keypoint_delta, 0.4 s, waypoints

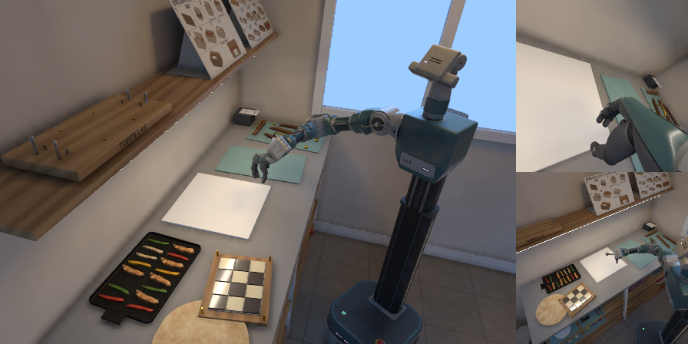R 39 886 1352, 0 100 -1, -57 1 82, 35, tips 15 22 124, 24 71 125, 6 72 125, -10 40 66, -21 40 59. Base. Camera 1009, 2 53 84, 100 -3 0

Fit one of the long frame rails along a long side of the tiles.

R500500500503500496498500504t500500500i500500500m500499500r500499500l500500499 B400441433
